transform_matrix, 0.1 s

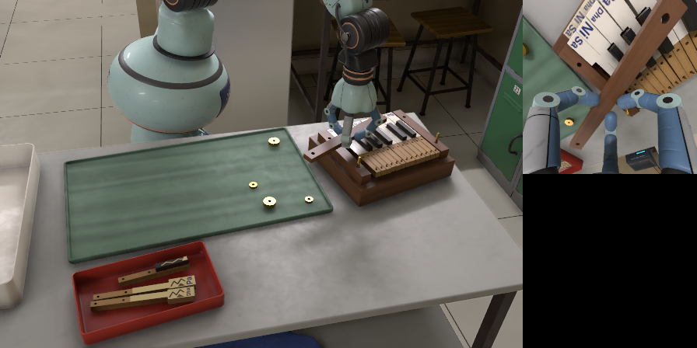R 354 -392 112, 0 0 -100, 69 -73 0, 26, tips 0 -24 132, 16 11 132, -16 11 132. Base. Camera 192 -1398 818, -2 78 -63, 100 4 1
matrix: 0.726 0.688 -0.002 0.354 0.688 -0.726 -0.001 -0.392 -0.002 -0.001 -1.000 0.112; gripper: 0.026; thumb: 0.000 -0.024 0.132; index: 0.016 0.011 0.132; middle: -0.016 0.011 0.132
base: 0.000 0.000 0.000

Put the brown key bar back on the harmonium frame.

matrix: 0.804 0.594 0.007 0.406 0.594 -0.804 0.000 -0.394 0.005 0.004 -1.000 0.115; gripper: 0.011; thumb: 0.000 -0.019 0.130; index: 0.016 0.006 0.130; middle: -0.015 0.005 0.131
